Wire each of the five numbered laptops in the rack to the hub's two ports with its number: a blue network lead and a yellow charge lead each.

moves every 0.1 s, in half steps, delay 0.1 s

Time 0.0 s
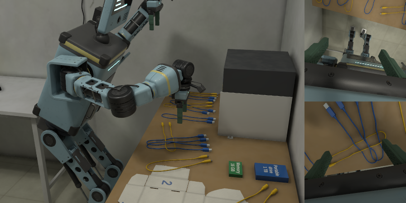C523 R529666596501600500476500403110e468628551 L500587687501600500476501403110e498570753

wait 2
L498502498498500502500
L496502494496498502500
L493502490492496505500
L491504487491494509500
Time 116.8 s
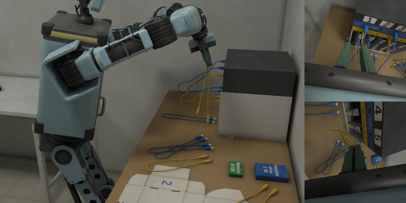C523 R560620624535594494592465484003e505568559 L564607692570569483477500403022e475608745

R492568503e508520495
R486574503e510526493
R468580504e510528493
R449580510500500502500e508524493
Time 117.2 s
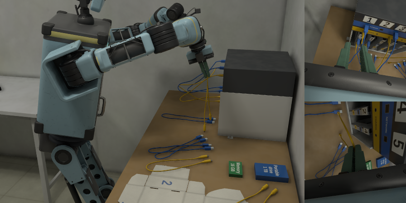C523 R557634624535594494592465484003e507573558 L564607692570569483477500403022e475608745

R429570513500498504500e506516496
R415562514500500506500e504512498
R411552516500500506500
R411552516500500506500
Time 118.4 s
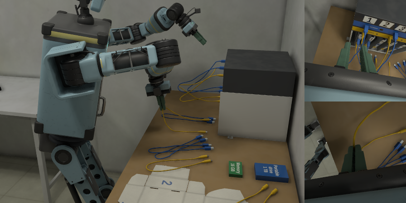C523 R506677634520598497597480483003e510591567 L564607692570569483477500403022e475608745

R466548506
R488516503500500504500
hold
hold
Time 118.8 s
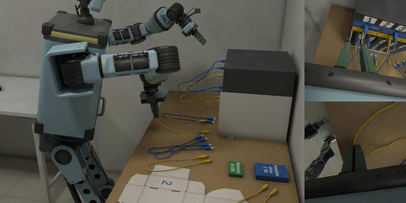C523 R502684634516599497597484483003e510595569 L564607692570569483477500403022e475608745

hold
R488524503500500502500
R474548506500500506500
R468556506501500508500
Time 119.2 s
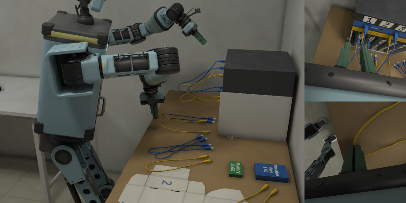C523 R499689635514599497598486483003e510599571 L564608692570569483477500403022e475608745

R474546504502500506500
R486526503
hold
hold
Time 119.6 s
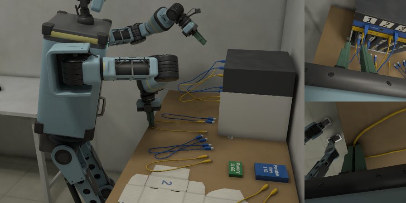C523 R496695636511599499598489483003e510604572 L564607692570569483477500403022e475608745

hold
R500500498500500500519
hold
R500500500
hold
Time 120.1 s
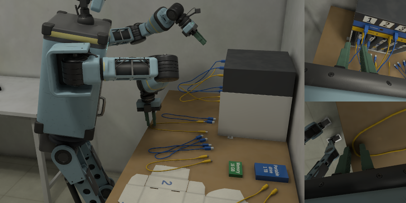C523 R496695636511599499598489483022e510604572 L564607692570569483477500403022e475608745

R500496500 L500500496
R500474500 L492500470500498500500
R502446496e501460492 L486498441
R503432480502506500500e504446472 L480498413500498500500
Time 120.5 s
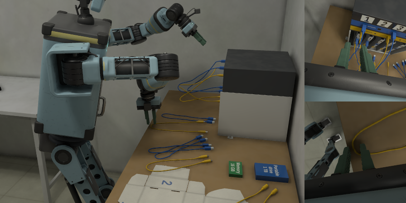C523 R496689635511599498598488483022e510600571 L563607686570569483477500403022e477608743

R505430460504514500500 L475498400500496500500
R507436435506522500500 L474500392500494500500
R510442419508526497500 L474498392
R510444415508526497500 L472498392500496500500
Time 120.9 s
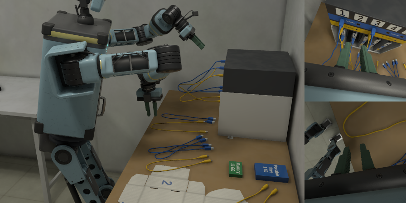C523 R498674621513599502593489466022e511590555 L557607661571569485481499402022e487607731

R510444415508526499500e483458395 L472500394500496500500e547486427
R510446415508528499500e472458392 L475508396500494500500e543488423
R510446413508528497500 L475522400500494500500e537498421
R510444413508528497500 L478550413500494500500e527518434
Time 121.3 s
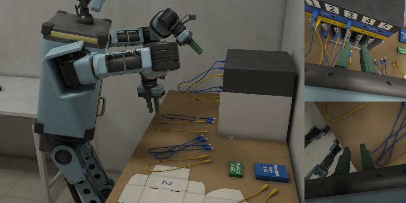C523 R500662602515599506585490448022e505581531 L551610639572569488485499401022e497605715

R512442415508528497500 L483578435500494502500
R514440417508530497500 L492598467500496502500
R518436421508532495500 L499604492500496500500
R521434424506534496500 L503610508500496500500
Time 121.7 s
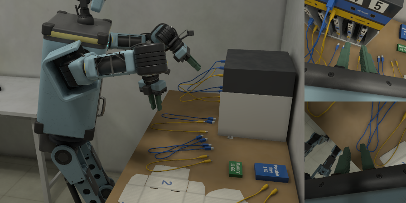C523 R503650586519598508572492432022e492577507 L550628633571570491488499401022e498616709

R523432428506534494500 L503612514500496500500e477556522
R525430434508534493500 L505610518500496500500e473552522
R526430440507536491500 L505610518498496500500e473552518
R528432444505536492500 L503612518500496500500e473552516
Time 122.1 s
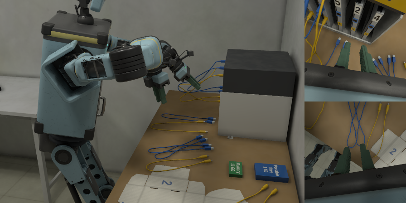C523 R509633570527596508549494413022e476575492 L552655636571570493492498400022e493627713

R528434448505534492500 L503612518500496500500e473552512
R528430448505534492500 L505608518500496500500e472548508
R526430448505534492500 L505606518500496500500e472544504
R528430448505536492500 L503590514e476538502
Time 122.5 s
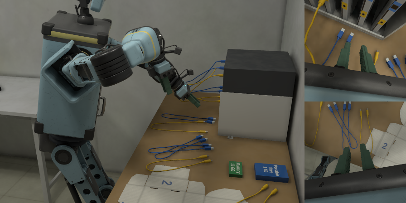C523 R514620560533594506528496404022e466574486 L553676640571570495495498400022e487638714

R526434448505534492500 L501568510500498500500e484528501
R523446456505528492500 L500538506
R518458467504522494500
R509476481
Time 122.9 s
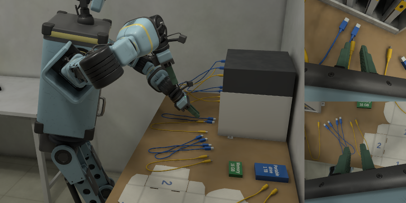C523 R519608551539592502507499400022e461574484 L553685641571570496496498400022e485642714

hold
R500500500500500500500
hold
L498502500
L488514499
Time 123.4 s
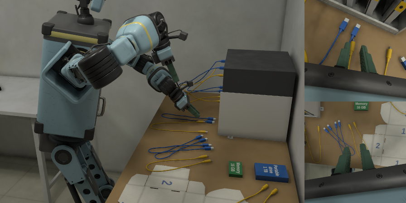C523 R519607550539592502506499400022e461574484 L553685641571570496496498400022e485642714

L478530496498498500500
R500502502 L480536495
L488534497
L498524502
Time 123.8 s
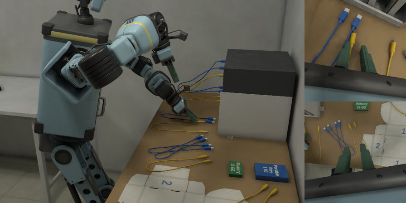C523 R519607550539592502506499400022e461574484 L549692640571570496497497400022e482646714

L502514506
L509504507
L511502507
L518500503
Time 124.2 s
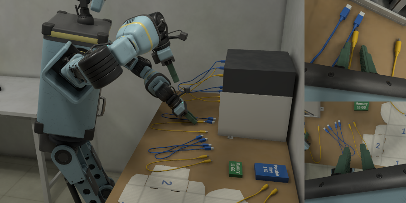C523 R519607550539592502506499400022e461574484 L550694642571570496497497400022e482646714

L524498500
L528498498e511488491
L526500498
L516500499
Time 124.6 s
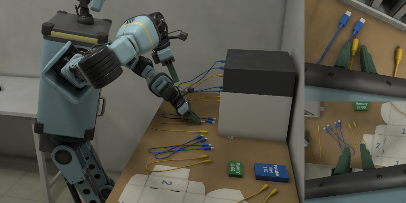C523 R519607550539592502506499400022e461574484 L556693641571570496497497400022e484644712

hold
L500498500
hold
L500500500500500500478
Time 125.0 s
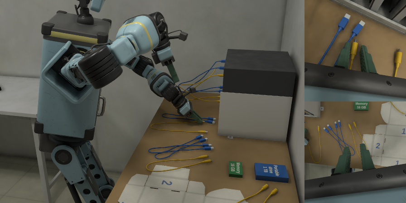C523 R519607550539592502506499400022e461574484 L556693641571570496497497400022e484644712

hold
hold
hold
L498496500
L492476503500502500500
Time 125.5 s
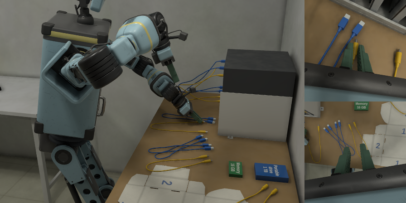C523 R519607550539592502506499400022e461574484 L556693641571570496496497400011e484644712

L488448503
L482422505500504500500e510468525
L476410508e512460529
L474404508500504500500e510458527
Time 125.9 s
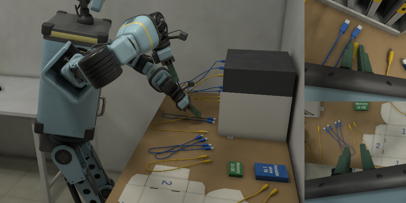C523 R519607550539592502506499400022e461574484 L552679643571570494494497400011e485639717

L474402506500504500500e510458523
L478406508500504500500e509458519
L489418509502506500500
L515434513500510500500
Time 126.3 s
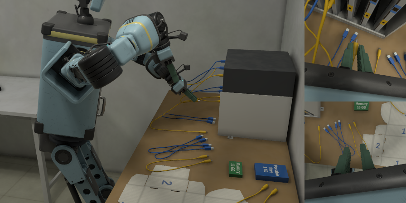C523 R519607550539592502506499400022e461574484 L548661644571569492491498400011e487630722

L543456517500514500500
L568486521500518500500
L580518520500518500500
L571550515500512500500e500506498
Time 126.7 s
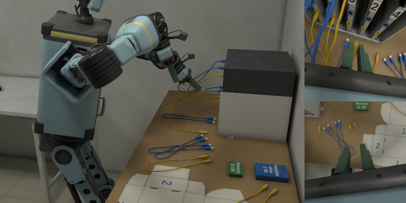C523 R519607550539592502506499400022e461574484 L558654648570570485480498402011e487626725

L555574508500506500500e499520488
L542582503e499530482
L536576503e498530478
L536558503e502522478
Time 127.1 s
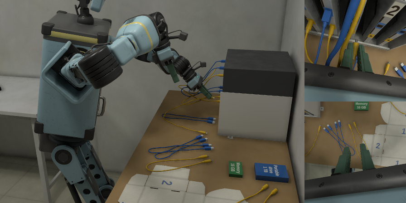C523 R519607550539592502506499400022e461574484 L571670650569570482476498403011e487631721

L536536505e507510481
L524520502
hold
hold
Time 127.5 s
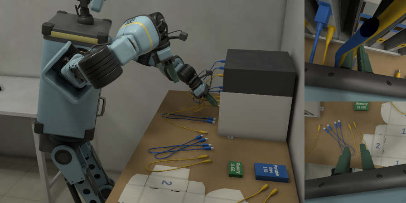C523 R519607550539592502506499400022e461574484 L576675650569570482476498403011e488632718

hold
L500500502
hold
hold
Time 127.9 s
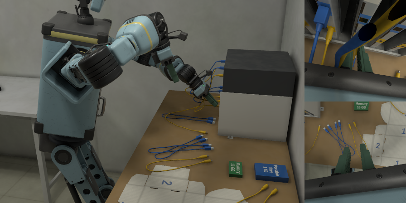C523 R519607550539592502506499400022e461574484 L576675650569570482476498403011e488632718

L504500500500502498500
L508500499
L512500499
L514498497
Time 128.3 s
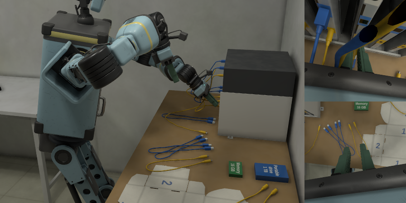C523 R519607550539592502506499400022e461574484 L577675650570569481475499403011e488632718

L514498495
L516500495
L522500494
L528500494
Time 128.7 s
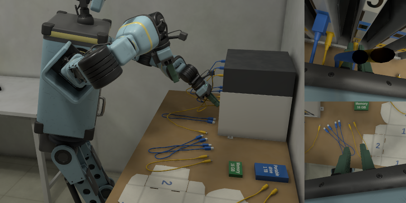C523 R518607550539592502506499400022e461574484 L580675649569570481475498403011e490632716

L528500494
L530498494
hold
L516498499
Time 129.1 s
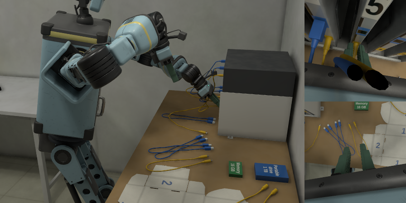C523 R518607550540592502506499400022e461574484 L582675649568570481475498403011e491631714

L506498500
L500496502
hold
hold
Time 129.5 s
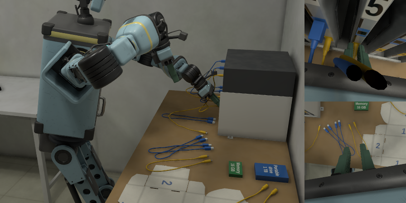C523 R519607550539592502506499400022e461574484 L582675649569570481475498403011e490632715

L500496500500500498511
hold
hold
hold
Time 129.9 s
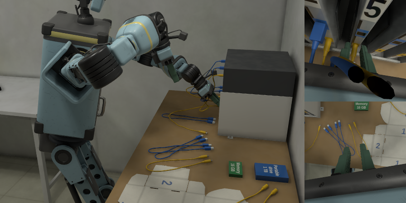C523 R519607550539592502506499400022e461574484 L582675649570569481475498403022e490632715

hold
L486492505
L469478508
L458472505
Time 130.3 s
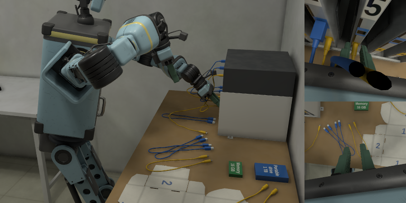C523 R519607550539592502506499400022e461574484 L578673650570569481475498403022e489631718

L458474497e492490523
L465484480e498494506
L471492460e505502486
L468508440498498502500e510516467
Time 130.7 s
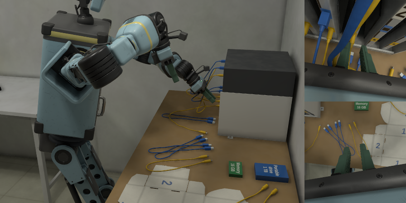C523 R519607550539592502506499400022e461574484 L571669647570569481475498403022e488631719

L463518426e513522455
L456532421500496500500
L454540423502496500500
L455548427500496500500
